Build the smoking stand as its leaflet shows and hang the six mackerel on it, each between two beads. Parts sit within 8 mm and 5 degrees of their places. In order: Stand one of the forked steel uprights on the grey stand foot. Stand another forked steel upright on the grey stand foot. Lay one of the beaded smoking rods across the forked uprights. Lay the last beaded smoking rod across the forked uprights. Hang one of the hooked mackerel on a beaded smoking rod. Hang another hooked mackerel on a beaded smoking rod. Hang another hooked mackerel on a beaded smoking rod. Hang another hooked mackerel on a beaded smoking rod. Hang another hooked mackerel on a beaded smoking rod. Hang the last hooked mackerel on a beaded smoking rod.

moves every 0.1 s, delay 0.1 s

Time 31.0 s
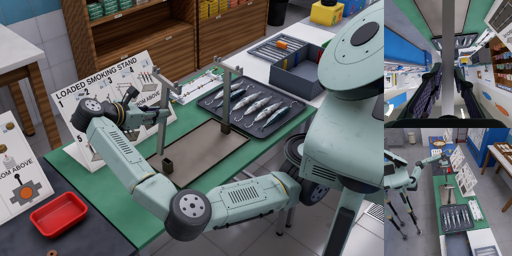C538 R469671489566541563434492574025e492675393

R499512501499497492500
R499509500500498497500
hold
hold
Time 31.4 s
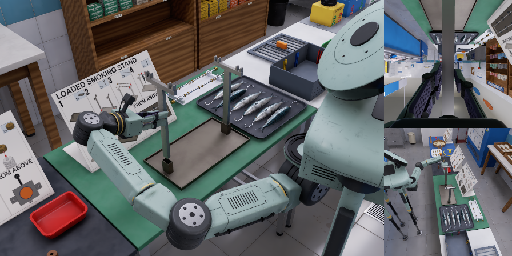C538 R469674489567534566430500571025e492680391

hold
R501502500
R501505500
R500508499500501499500e500502499
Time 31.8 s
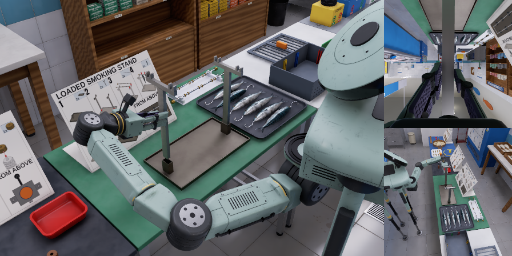C538 R469675489567534566430500571025e493680391

R500510499
R500511499
R500511500
R500514500
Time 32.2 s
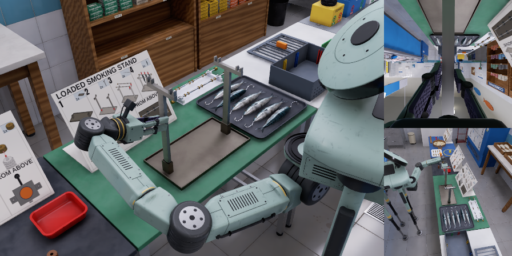C538 R469680489568534565430500572025e493682390

R500517500
R500519499
R500519499
R500514500
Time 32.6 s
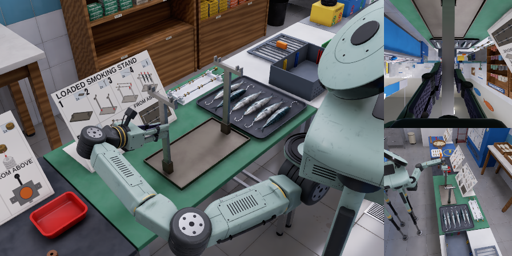C538 R469687489568534566430500572025e493686389

R500509500e501500499
Re500499499
hold
hold
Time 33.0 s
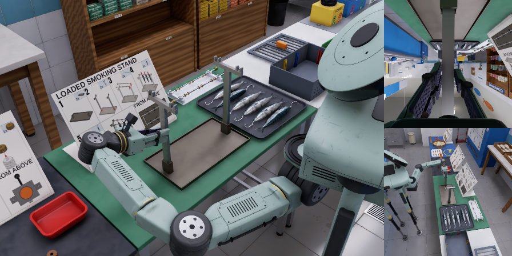C538 R469690489568534566430500572025e493688389

hold
R500501500500500500525
hold
hold
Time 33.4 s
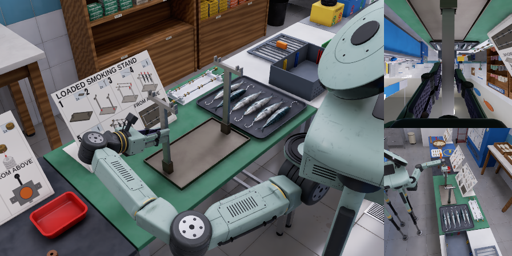C538 R469691489567534566430500572029e493688389

hold
hold
hold
R499499499
